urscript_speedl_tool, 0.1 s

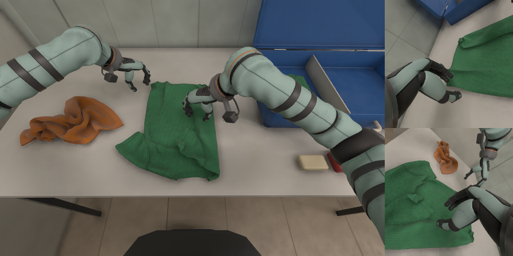R 15 388 299, 0 100 1, -91 0 43, 34, tips 13 17 104, 18 62 106, 3 63 105. L -175 397 434, 0 100 -1, -68 -1 -73, 34, tips 13 -16 104, 18 -63 106, 3 -62 106. Base. Head 0 44. Camera 496, 0 84 55, 100 0 0

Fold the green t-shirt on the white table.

speedl(in_tool([0.085, 0.025, -0.003, 0.00, -0.02, -0.19]), a=5) # right
rq_move(148) # right
set_thumb([0.000, 0.000, 0.000]) # right
set_index([0.000, 0.000, 0.000]) # right
set_middle([0.000, 0.000, 0.000]) # right
speedl(in_tool([-0.055, -0.057, 0.009, 0.00, 0.01, -0.14]), a=5) # left
rq_move(147) # left
set_thumb([0.000, 0.000, 0.000]) # left
set_index([0.000, 0.000, 0.000]) # left
set_middle([0.000, 0.000, 0.000]) # left
set_base([0.000, 0.000, 0.00])
set_head([0.00, 0.00])
